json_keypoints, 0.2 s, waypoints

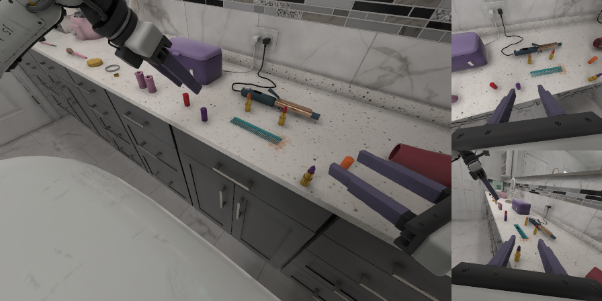R 442 -18 126, 50 83 -26, 86 -50 4, 60. L 429 379 168, 58 -15 -80, -13 -99 9, 60. Camera 134 46 396, 55 40 -74, 59 -81 0
{"right": {"points": [382.2, -117.3, 157.1, 407.1, 2.3, 124.1, 476.5, -38.3, 127.6]}, "left": {"points": [359.1, 397.5, 264.1, 423.6, 339.6, 171.9, 433.9, 418.9, 164.3]}}

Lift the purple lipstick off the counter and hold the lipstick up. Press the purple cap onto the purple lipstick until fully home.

{"right": {"points": [361.6, -108.4, 133.7, 397.4, 5.7, 95.1, 458.3, -37.2, 96.6]}, "left": {"points": [383.1, 396.5, 250.8, 444.6, 353.9, 149.9, 445.3, 428.1, 146.3]}}
